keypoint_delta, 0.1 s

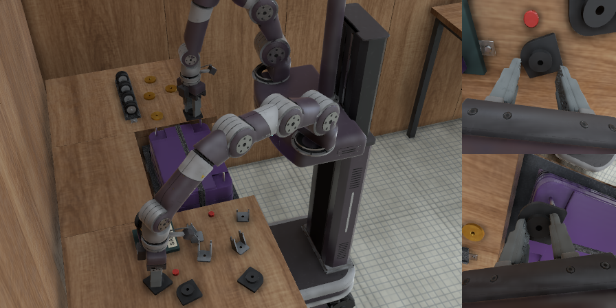R -146 1181 1587, 0 100 0, 73 0 -69, 32. L -216 1232 926, -11 99 -2, 19 0 -98, 50. Base. Camera 1273, -1 66 75, 100 1 0

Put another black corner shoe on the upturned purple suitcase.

R517504495507501494493501508 L500514500500500499500500499 B500500500
